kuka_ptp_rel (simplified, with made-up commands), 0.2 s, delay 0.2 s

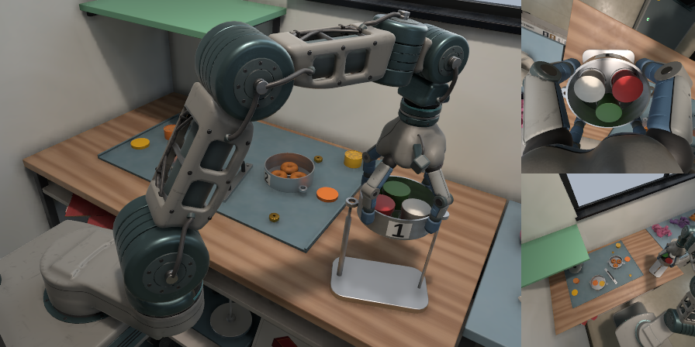R joints 84 -51 20 80 1 81 -100, 425 -387 211, 0 0 -100, 38 92 0, 125, tips 0 -71 158, 71 0 158, 0 72 158, -72 0 158. Torso joints 583. Base. Camera -223 -524 667, 70 46 -55, 56 -83 2

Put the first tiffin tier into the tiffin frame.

PTP_REL {A1 0.01, A2 -0.02, A3 0.01, A4 0.07, A5 -0.01, A6 -0.08, A7 0.02}
GRIP(109.6)
